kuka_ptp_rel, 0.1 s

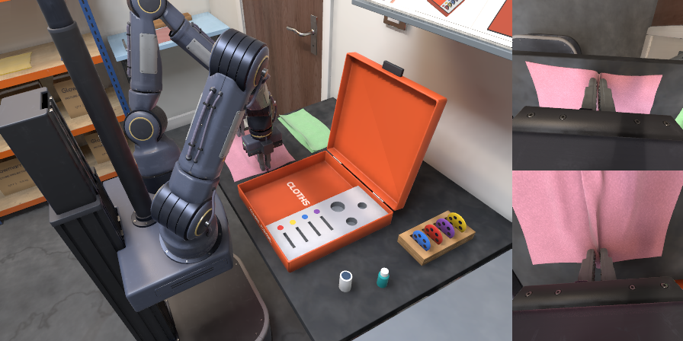R joints -32 40 7 112 -29 45 153, 352 11 14, 0 1 -100, 100 -3 0, 8. L joints -20 21 -22 125 -21 37 -76, 359 223 14, 1 0 -100, 100 -3 1, 3. Torso joints 422. Base. Camera 28 -776 725, 26 71 -65, 90 -43 -10

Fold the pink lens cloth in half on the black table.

R: PTP_REL {A1 -0.10, A2 -0.52, A3 0.16, A4 0.01, A5 0.27, A6 0.51, A7 -0.11}
R: GRIP(4.2)
L: PTP_REL {A1 -0.29, A2 -0.69, A3 0.01, A4 0.01, A5 -0.07, A6 0.72, A7 0.11}
L: GRIP(2.4)
